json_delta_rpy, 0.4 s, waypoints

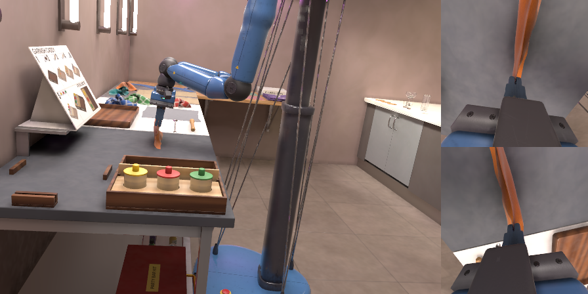R 464 -124 951, 12 2 -99, 98 17 12, 2. L 436 43 952, 12 2 -99, -98 -17 -12, 2. Base. Camera 124 1554 1286, 3 -97 -26, -99 -6 10

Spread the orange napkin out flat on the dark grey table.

{"right": {"position": {"x": 24.9, "y": 4.4, "z": -24.8}, "rotation": {"roll": -0.6, "pitch": 2.0, "yaw": -0.1}, "grip": 0.03}, "left": {"position": {"x": 24.8, "y": 4.5, "z": -24.9}, "rotation": {"roll": -0.1, "pitch": 2.0, "yaw": 0.0}, "grip": 0.03}, "base": {"forward": 0.0, "left": -0.1, "turn_left": 0.0}}
